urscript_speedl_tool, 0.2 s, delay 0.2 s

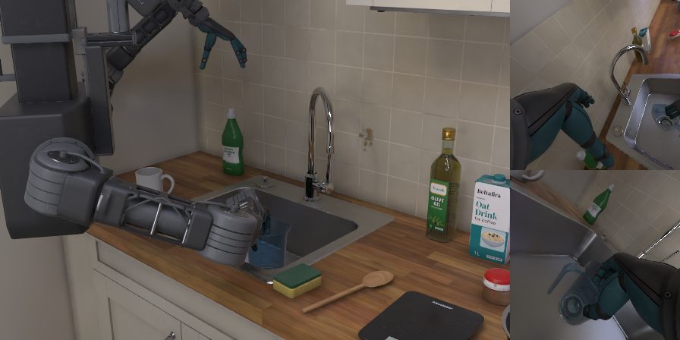R -13 745 1568, 12 96 26, 16 -27 95, 48, tips 15 15 125, 21 79 125, 4 79 125, -12 78 121. L -101 305 1824, 0 100 0, -99 0 -14, 96, tips 15 12 123, 21 -106 124, 4 -106 125, -13 -107 122. Camera 1617, -1 33 94, 100 2 0

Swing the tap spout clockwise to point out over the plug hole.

speedl(in_tool([-0.025, 0.050, -0.176, -0.10, 0.12, 0.61]), a=5) # right
rq_move(119) # right
set_thumb([0.000, 0.000, 0.000]) # right
set_index([0.000, 0.000, 0.000]) # right
set_middle([0.000, 0.000, 0.000]) # right
set_ring([0.000, 0.000, 0.000]) # right
speedl(in_tool([0.000, 0.000, 0.000, 0.00, 0.00, 0.00]), a=5) # left
rq_move(0) # left
set_thumb([0.000, 0.000, 0.000]) # left
set_index([0.000, 0.000, 0.000]) # left
set_middle([0.000, 0.000, 0.000]) # left
set_ring([0.000, 0.000, 0.000]) # left
